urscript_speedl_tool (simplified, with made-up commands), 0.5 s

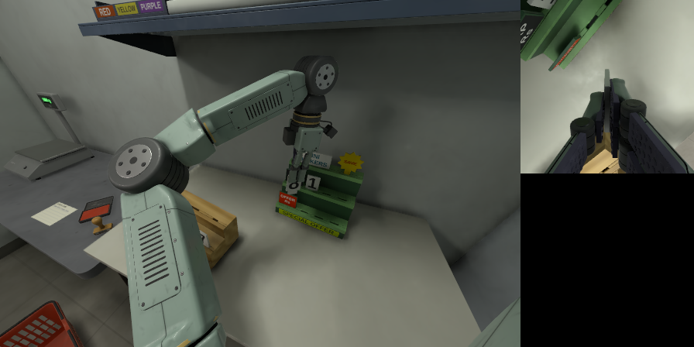R 100 279 401, -4 100 -1, 21 0 -98, 4. Base. Camera 1353, 0 56 83, 100 0 0

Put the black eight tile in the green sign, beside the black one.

speedl(in_tool([0.215, -0.034, 0.012, 0.05, -0.02, 1.25]), a=5)
rq_move(255)
set_base([0.000, 0.000, 0.000])
